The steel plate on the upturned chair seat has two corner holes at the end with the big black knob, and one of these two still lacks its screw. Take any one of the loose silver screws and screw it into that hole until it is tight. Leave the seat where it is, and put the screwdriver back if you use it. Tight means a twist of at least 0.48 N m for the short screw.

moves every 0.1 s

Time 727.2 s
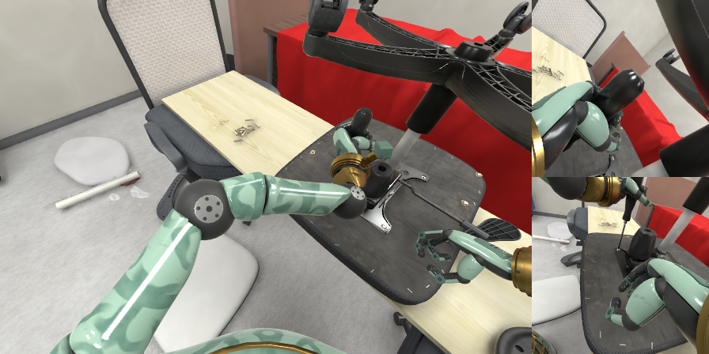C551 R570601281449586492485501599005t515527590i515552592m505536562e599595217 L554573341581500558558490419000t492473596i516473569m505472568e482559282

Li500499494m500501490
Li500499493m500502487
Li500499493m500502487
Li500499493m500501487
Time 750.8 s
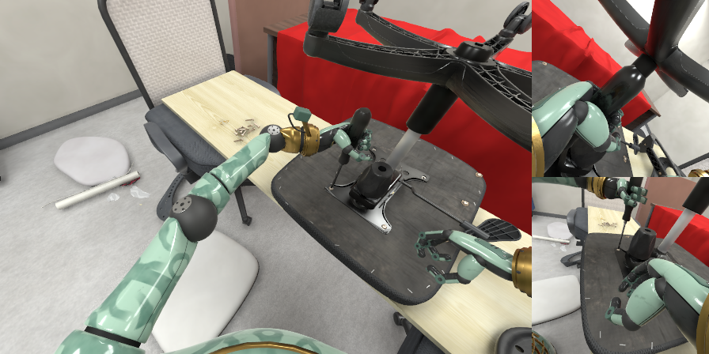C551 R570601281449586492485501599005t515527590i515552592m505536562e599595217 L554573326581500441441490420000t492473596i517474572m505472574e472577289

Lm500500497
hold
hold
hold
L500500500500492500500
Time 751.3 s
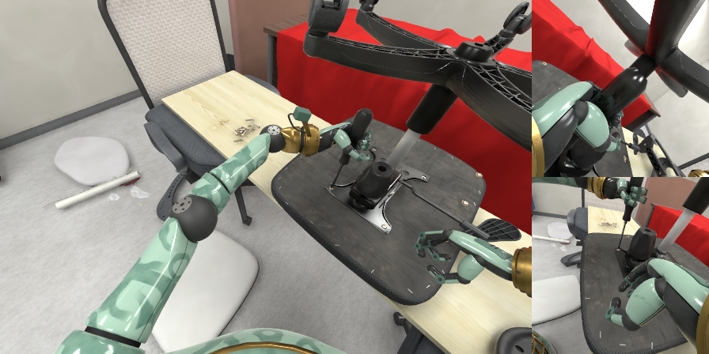C551 R570601281449586492485501599005t515527590i515552592m505536562e599595217 L554573327582500442442490419000t492473596i516474571m505472571e472578289

L502499503500482500500
L502498505500474500500
L504496505500468499500
L503496507500463498500e505447494
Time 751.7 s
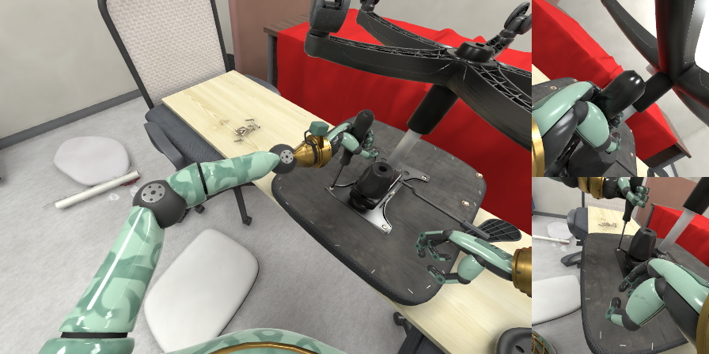C551 R570601281449586492485501599005t515527590i515552592m505536562e600595217 L557573330596500474474490404000t492473596i516474571m505472571e461571291

L500499512500460499500e526451486
L497502515500458501500
L495500514501458501500
L495500510500464501500e541501484
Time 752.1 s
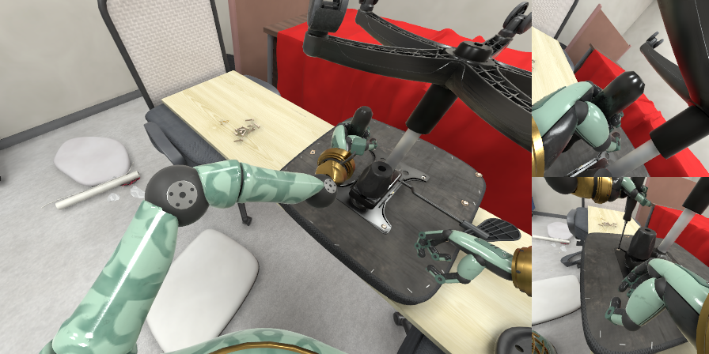C551 R570601281449586492485501599005t515527590i515552592m505536562e599595217 L555572339592499540540491409000t492473596i516474571m505472571e474555285

L496500506500473500500e530515491
L497501502499484500500e519516496
L498501500499494500500
L499500499
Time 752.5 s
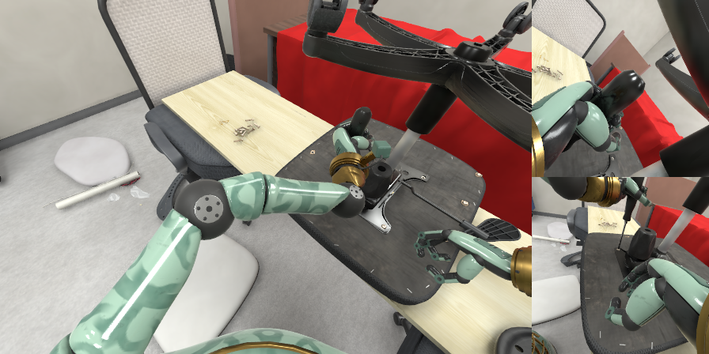C551 R570601281449586492485501599005t515527590i515552592m505536562e599595217 L554573341582500558557490419000t492473596i516474571m505472571e482559282

hold
hold
hold
Li500499496m500499496
Li500499494m500501490
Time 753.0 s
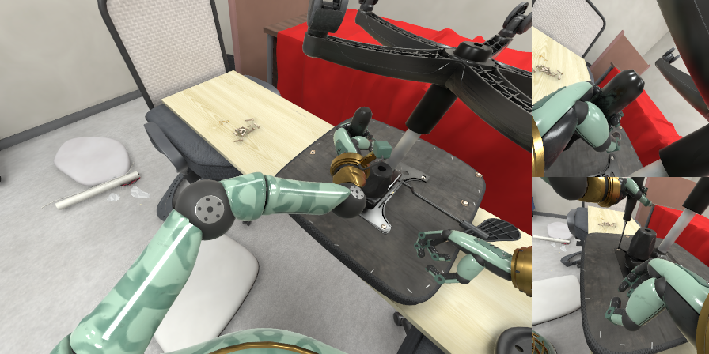C551 R570601281449586492485501599005t515527590i515552592m505536562e599595217 L554573341582500557557490419000t492473596i516474571m505472571e482559282

Li500499494
Li500499494m500499492
Li500498494m500498493
Li500498494m500498493
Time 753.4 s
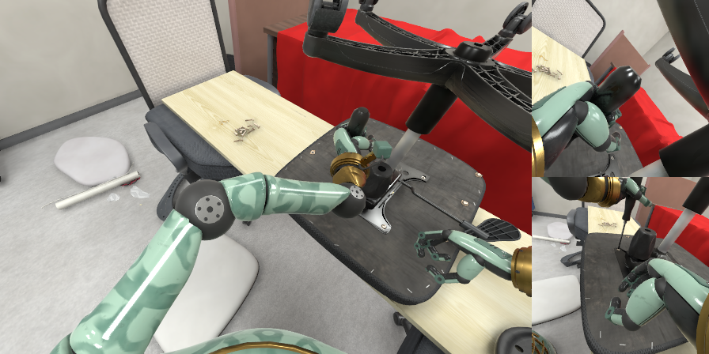C551 R570601281449586492485501599005t515527590i515552592m505536562e599595217 L554573341582500557557490418000t492473596i516472563m505472561e482559282

Li499498494m500498492
Li499498494
hold
Li500498495
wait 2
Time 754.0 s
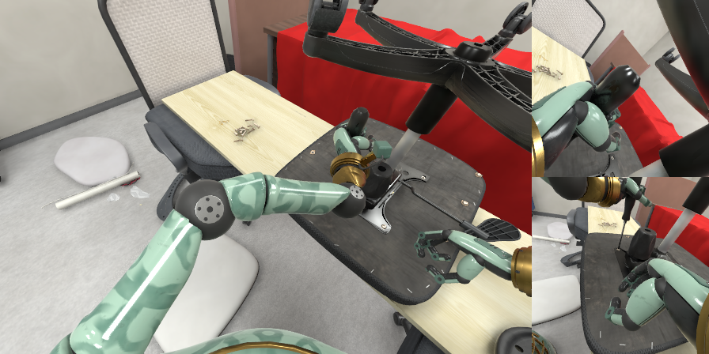C551 R570601281449586492485501599005t515527590i515552592m505536562e599595217 L554573341582500557557490418000t492473596i516472561m505472559e482559282

L500500497500505500500
L501501495500512500500
L501501493500519499500
L501501492500525499500
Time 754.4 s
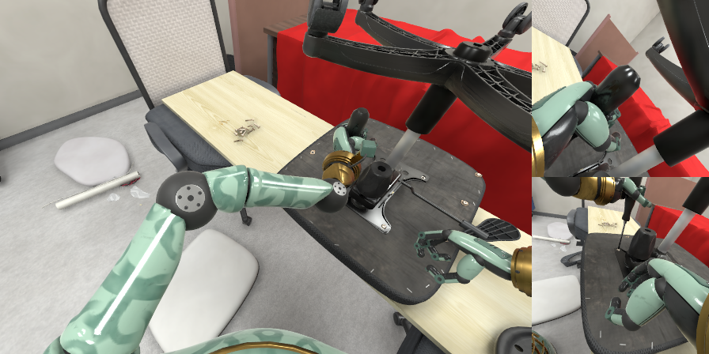C551 R570601281449586492485501599005t515527590i515552592m505536562e599595217 L556573339590500543543490410000t492473596i516472561m505472559e476558285

L501502491500527500500
L501502490500528500500
L500502490500528499500
L499502490500528499500
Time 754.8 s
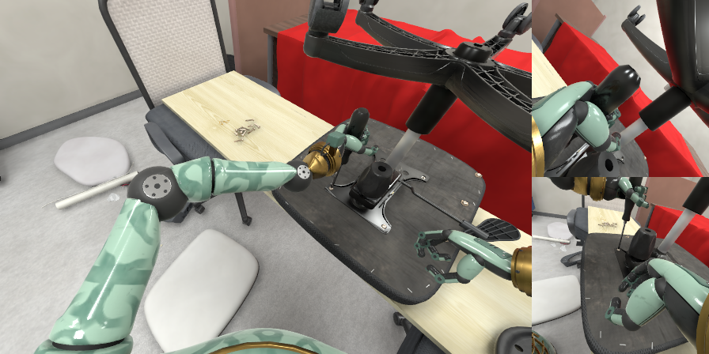C551 R570601281449586492485501599005t515527590i515552592m505536562e599595217 L557573333600500498498491400000t492473596i516472561m505472559e465561290

L498502490500528499500
L496502491500528500500
L495502492500527500500
L494502493499526499500
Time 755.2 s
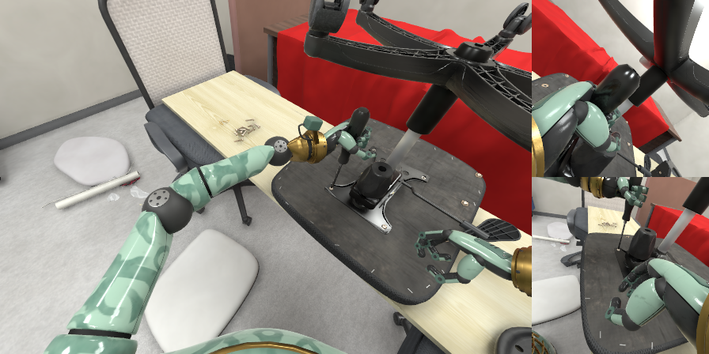C551 R571601281449586492485501599005t515527590i515552592m505536562e600595217 L556573329591502458458490410000t492473596i516471561m505472559e462576292

L494502493499522498500
L495502494499516498500
L497502495500509499500
L498502497
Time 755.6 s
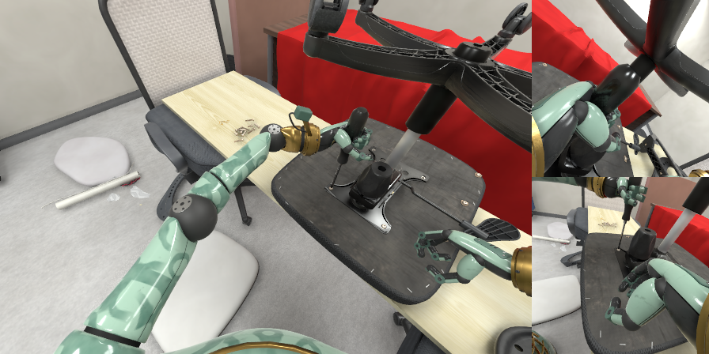C551 R570601281449586492485501599005t515527590i515552592m505536562e599595217 L554573327581502441441490420000t492473596i516471561m505472559e472577290

hold
hold
Li500502505m500501507
Li500502506m500499510
Li500501506m500497512
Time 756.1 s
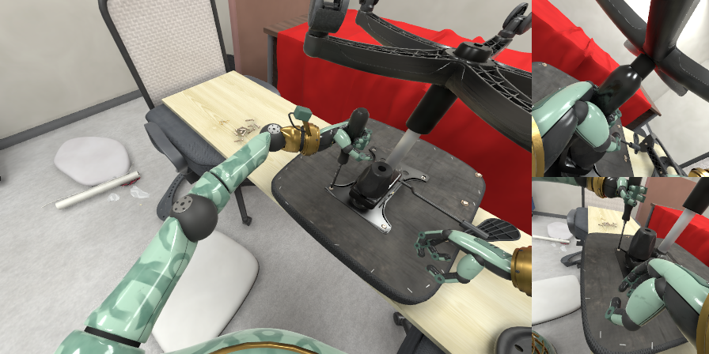C551 R570601281449586492485501599005t515527590i515552592m505536562e599595217 L554573326580502441441491420000t492473596i516473563m505473562e472577289

Li500501506m500496512
Li500501506m500500507
Lm500502501
Li500500502m500502497
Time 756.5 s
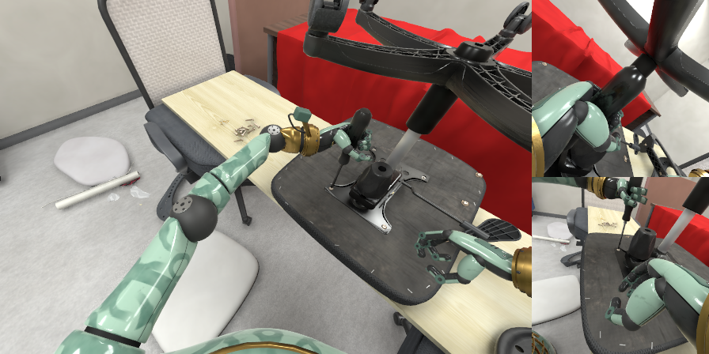C551 R570601281449586492485501599005t515527590i515552592m505536562e599595217 L554574326581501441441490420000t492473596i516474571m505471575e472577289

hold
hold
Lm500500499
L499500498500498500500
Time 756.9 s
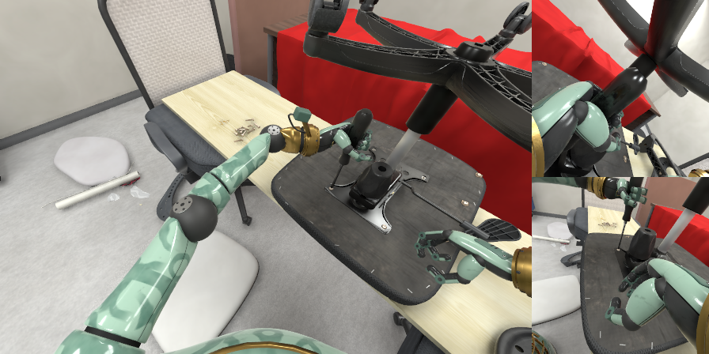C551 R570601281449586492485501599005t515527590i515552592m505536562e599595217 L554573326581500441441490420000t492473596i516474572m505472572e472577289

L500499500500491500500
L501499503500483500500
L502498505500475500500
L504496506500468499500
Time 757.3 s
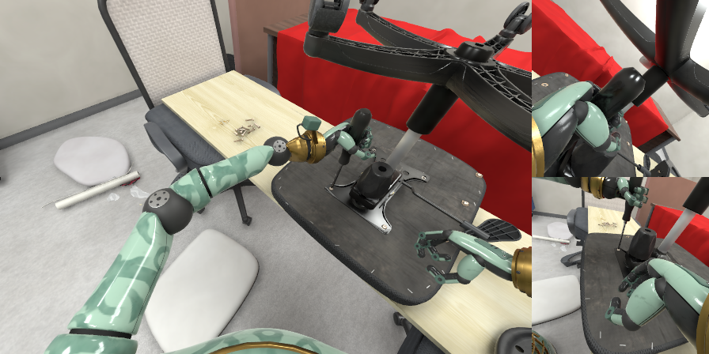C551 R570601281449586492485501599005t515527590i515552592m505536562e599595217 L556573329592501462462490408000t492473596i516474572m505472571e462576291

L503497507500463498500e506448494
L500499511500460499500e526451486
L497501515500458501500e540466481
L495500514501458500500e546485480
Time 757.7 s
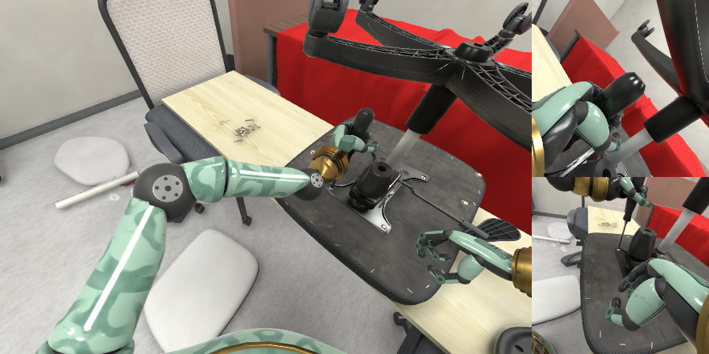C551 R570601281449586492485501599005t515527590i515552592m505536562e599595217 L556572337596499527527490404000t492473596i516474572m505472571e470557287

L495501510500464500500e539506486
L496501506499473501500e529517492
L497501503499484501500e519515495
hold
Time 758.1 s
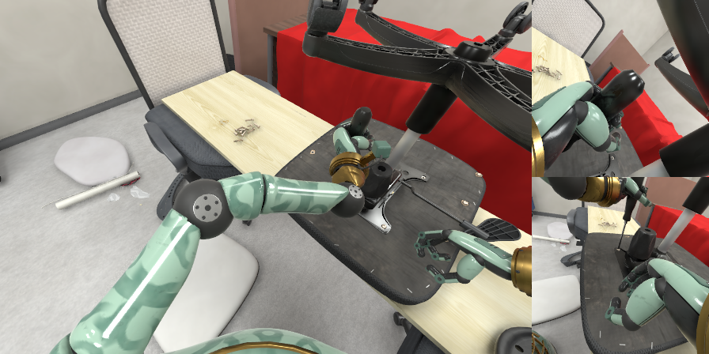C551 R570601281449586492485501599005t515527590i515552592m505536562e599595217 L554573341582500558557491419000t492473596i516474572m505472571e481559283

hold
L499500498500500499500
hold
Li500499494m500500491
